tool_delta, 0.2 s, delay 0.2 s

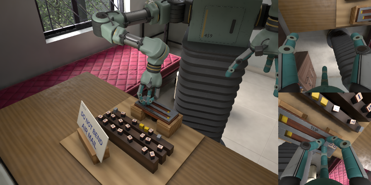R 40 546 703, -14 98 -13, -76 -2 65, 11, tips 0 -9 147, 15 7 149, -14 6 148. L 367 315 527, 0 100 0, -95 0 30, 142, tips 0 82 147, 71 -41 147, -71 -41 147. Base. Camera 659, 0 58 82, 100 0 0

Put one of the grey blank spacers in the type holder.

R504500504501479499489t500500500i492499497m507499497 L500500500500500500500 B500500500
